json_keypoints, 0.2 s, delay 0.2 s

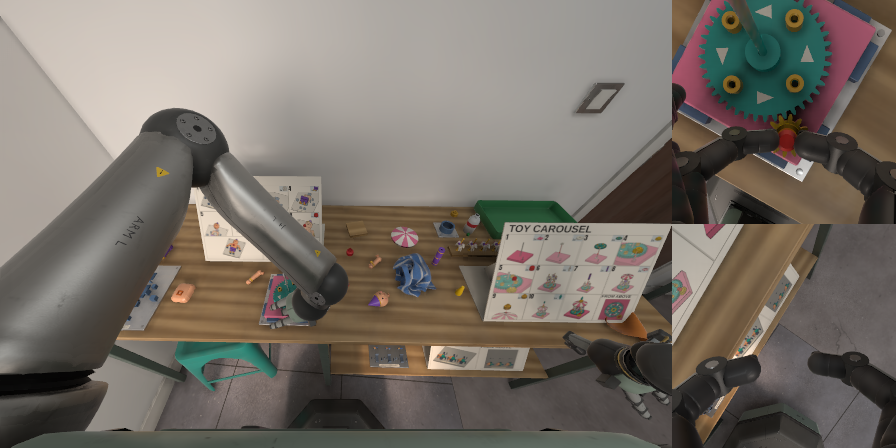R 268 -600 75, 25 -37 -89, -82 -57 0, 32, tips 0 -25 129, 23 103 129, 0 24 131, -23 100 131. L 413 97 48, 35 22 -91, 41 -91 -6, 9, tips 0 16 128, 23 -78 145, 0 -11 131, -23 -89 140. Base. Head 0 46. Camera 133 -3 676, 69 0 -72, 0 -100 0
{"right": {"points": [237.4, -555.9, 182.2, 289.1, -585.4, 74.8, 246.6, -614.8, 74.8], "thumb": [0.0, -25.4, 128.9], "index": [23.0, 102.6, 128.9], "middle": [0.0, 24.0, 130.7], "ring": [-23.0, 100.1, 131.5]}, "left": {"points": [370.5, 70.3, 157.1, 418.9, 83.9, 47.2, 406.9, 110.2, 49.0], "thumb": [0.0, 16.2, 128.3], "index": [23.0, -77.5, 144.7], "middle": [0.0, -10.6, 130.9], "ring": [-23.0, -88.8, 140.2]}, "base": [0.0, 0.0, 0.000], "head": [0.000, 0.802]}

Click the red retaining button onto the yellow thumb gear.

{"right": {"points": [237.5, -555.6, 182.1, 289.2, -585.2, 74.7, 246.5, -614.8, 74.9], "thumb": [0.0, -25.6, 128.9], "index": [23.0, 102.4, 129.2], "middle": [0.0, 23.6, 130.8], "ring": [-23.0, 102.9, 128.7]}, "left": {"points": [370.3, 70.2, 153.5, 416.9, 87.8, 43.8, 408.6, 106.0, 45.1], "thumb": [0.0, 13.7, 126.4], "index": [23.0, -77.6, 144.6], "middle": [0.0, -6.4, 128.8], "ring": [-23.0, -88.7, 140.4]}}
